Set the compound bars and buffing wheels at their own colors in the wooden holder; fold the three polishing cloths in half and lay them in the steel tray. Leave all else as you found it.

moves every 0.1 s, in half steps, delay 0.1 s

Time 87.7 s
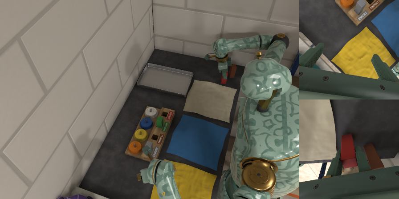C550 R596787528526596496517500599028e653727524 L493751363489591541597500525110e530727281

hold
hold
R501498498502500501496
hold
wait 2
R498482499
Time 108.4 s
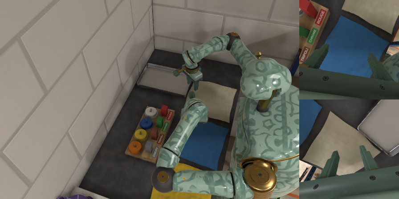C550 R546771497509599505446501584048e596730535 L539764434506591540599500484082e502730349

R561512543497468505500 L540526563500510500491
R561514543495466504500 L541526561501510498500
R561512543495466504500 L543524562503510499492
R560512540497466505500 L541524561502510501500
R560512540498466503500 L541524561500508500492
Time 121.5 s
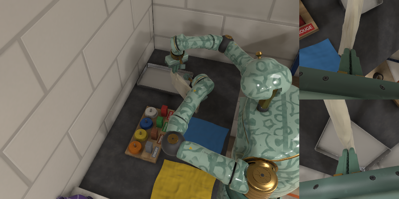C550 R520761515493599515412501452002e587732532 L544762468499589546586477547002e512723380

R452498482507474504500e462502485 L492498509508472488500
R453498483507472507500 L491498511509474489500
R453498481507472507500 L489498512511474488500
R453498481507474504500 L489498512511474488500
R454498479507474504500 L487498513509474489500
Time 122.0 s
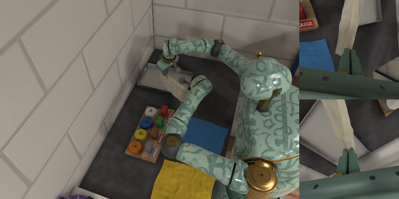C550 R505761510485597518429502430002e573735525 L541762471496585553566463565002e511726379

R455496477506472506500 L486498514511472491500
R457496478506472506500 L487498516511472491500
R458498477506474506500 L487496516513474492500
R458498477506474509500 L484496516513474492500
R461498476506472509500 L484498516513474492500
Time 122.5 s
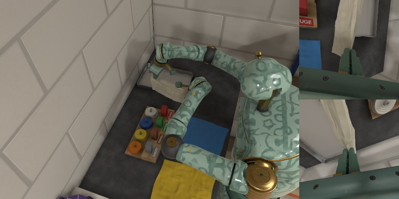C550 R493760504476595518448504415002e565741518 L537761476488579560545451575002e511727379

R464498478506474506500 L484498516512474493500
R467498478504476508500 L484498516511476495500
R470496480503480507500 L487498513509480497500
R477498485504484505500e484518477 L488498511509484497500
R484498487502488504500 L492498509508488498500
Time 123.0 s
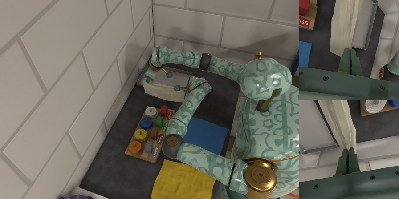C550 R484760499468593516468505405002e559746512 L532761480478574564526441577002e512729381

R489498491502490504500 L496498507506492499500
R494498494501494503500
hold
hold
R500498500
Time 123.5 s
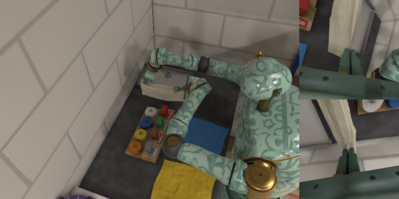C550 R482760497465593515473505404002e558747511 L531761481476572565521439576002e513730381

hold
B500500499
B500499495
B500498490
B500497487
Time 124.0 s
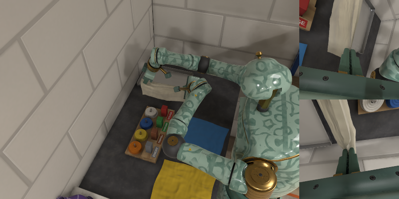C550 R482760498465593515473505404002e559747511 L531761482476572565522439576002e513730382

B500496486
B500496488
B500498491
B500499495
hold
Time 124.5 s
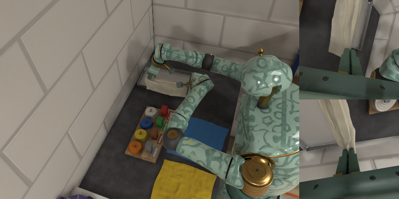C550 R488760506466593516468505405002e565747515 L536761488479572566525439575002e513730388

hold
L500498500500500500500
L501498498
hold
hold
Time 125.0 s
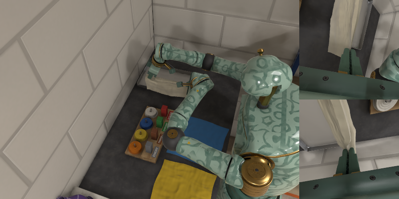C550 R488760506466593517468505405002e565747515 L536761488479572566525439575002e513730389

hold
hold
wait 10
B500500493
B500500478
B500500461
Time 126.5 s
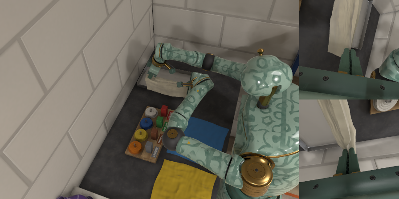C550 R489760508466593517467505406002e568747517 L537761489480572566526439574002e513730392

B500500447
B500500441
B500500443
L501498498 B500500452
B500500468
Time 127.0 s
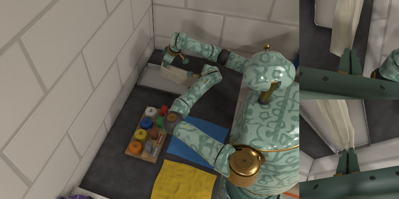C550 R512760530470593523451505413002e590747524 L556761502492572569539439569002e514730410

B500500486
hold
hold
hold
hold
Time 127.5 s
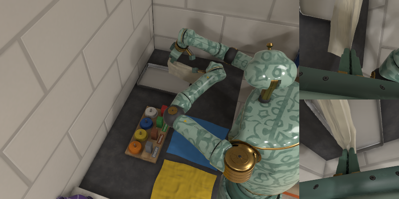C550 R520760536471593525446505416002e597747526 L562761506496572569543439566002e515730416

hold
hold
hold
hold
hold
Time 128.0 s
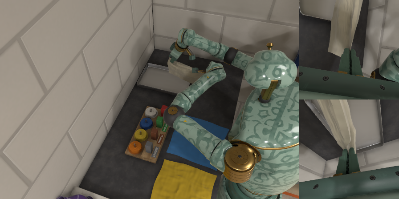C550 R520760536471593524446505416002e597747526 L562761506496572569543439566002e515730416

hold
hold
hold
hold
hold
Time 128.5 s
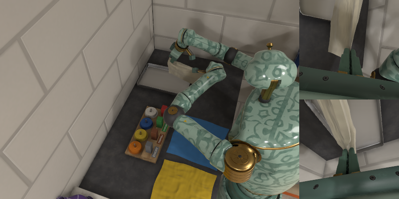C550 R520760536471593524446505416002e597747526 L562761506496572569543439566002e515730416

hold
hold
hold
hold
Le502512501
